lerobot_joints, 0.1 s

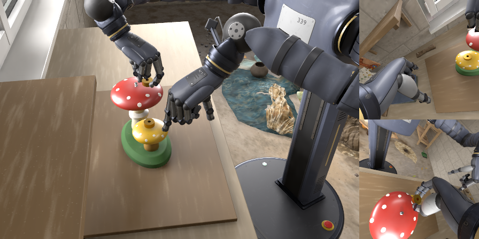R joints 91 30 -78 74 124 -95 -78, 525 -98 239, 0 1 -100, -60 80 0, 23, tips 15 27 124, 24 66 125, 6 65 126, -11 43 56, -22 42 51. L joints 101 46 -83 112 71 -80 58, 541 140 274, 0 0 -100, -98 18 0, 62, tips 15 7 124, 15 -97 126, 6 -43 74, -10 -40 66, -22 -39 60. Torso joints 621. Base. Camera 859 674 793, -38 -67 -64, -87 50 -1
{"right_j1.pos": 90.9, "right_j2.pos": 29.6, "right_j3.pos": -78.3, "right_j4.pos": 73.8, "right_j5.pos": 124.3, "right_j6.pos": -95.0, "right_j7.pos": -77.7, "right_grip.pos": 24, "right_thumb_x.pos": 15.2, "right_thumb_y.pos": 27.3, "right_thumb_z.pos": 124.4, "right_index_x.pos": 24.0, "right_index_y.pos": 65.9, "right_index_z.pos": 125.3, "right_middle_x.pos": 6.4, "right_middle_y.pos": 64.9, "right_middle_z.pos": 125.7, "right_ring_x.pos": -10.5, "right_ring_y.pos": 43.0, "right_ring_z.pos": 56.0, "right_little_x.pos": -21.9, "right_little_y.pos": 41.8, "right_little_z.pos": 50.9, "left_j1.pos": 100.6, "left_j2.pos": 45.8, "left_j3.pos": -83.3, "left_j4.pos": 112.2, "left_j5.pos": 71.5, "left_j6.pos": -80.2, "left_j7.pos": 57.7, "left_grip.pos": 64, "left_thumb_x.pos": 14.7, "left_thumb_y.pos": 6.6, "left_thumb_z.pos": 124.4, "left_index_x.pos": 14.5, "left_index_y.pos": -96.8, "left_index_z.pos": 126.3, "left_middle_x.pos": 6.4, "left_middle_y.pos": -43.5, "left_middle_z.pos": 74.3, "left_ring_x.pos": -9.9, "left_ring_y.pos": -40.2, "left_ring_z.pos": 65.8, "left_little_x.pos": -21.7, "left_little_y.pos": -38.8, "left_little_z.pos": 59.6, "t1.pos": 621.5, "forward.pos": 0.0, "left.pos": 0.0, "turn_left.pos": 0.0}

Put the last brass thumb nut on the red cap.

{"right_j1.pos": 91.2, "right_j2.pos": 29.1, "right_j3.pos": -78.7, "right_j4.pos": 67.3, "right_j5.pos": 124.1, "right_j6.pos": -102.3, "right_j7.pos": -87.1, "right_grip.pos": 9, "right_thumb_x.pos": 15.1, "right_thumb_y.pos": 34.9, "right_thumb_z.pos": 122.3, "right_index_x.pos": 23.0, "right_index_y.pos": 61.2, "right_index_z.pos": 124.3, "right_middle_x.pos": 6.3, "right_middle_y.pos": 60.3, "right_middle_z.pos": 124.3, "right_ring_x.pos": -10.3, "right_ring_y.pos": 43.0, "right_ring_z.pos": 55.7, "right_little_x.pos": -21.4, "right_little_y.pos": 41.7, "right_little_z.pos": 51.1, "left_j1.pos": 100.4, "left_j2.pos": 45.9, "left_j3.pos": -83.4, "left_j4.pos": 112.4, "left_j5.pos": 71.2, "left_j6.pos": -80.1, "left_j7.pos": 57.9, "left_grip.pos": 65, "left_thumb_x.pos": 14.2, "left_thumb_y.pos": 6.9, "left_thumb_z.pos": 124.4, "left_index_x.pos": 13.7, "left_index_y.pos": -100.0, "left_index_z.pos": 124.9, "left_middle_x.pos": 5.7, "left_middle_y.pos": -43.3, "left_middle_z.pos": 73.8, "left_ring_x.pos": -10.0, "left_ring_y.pos": -40.2, "left_ring_z.pos": 65.8, "left_little_x.pos": -21.3, "left_little_y.pos": -39.1, "left_little_z.pos": 59.1, "t1.pos": 624.2, "forward.pos": 0.0, "left.pos": 0.0, "turn_left.pos": 0.0}
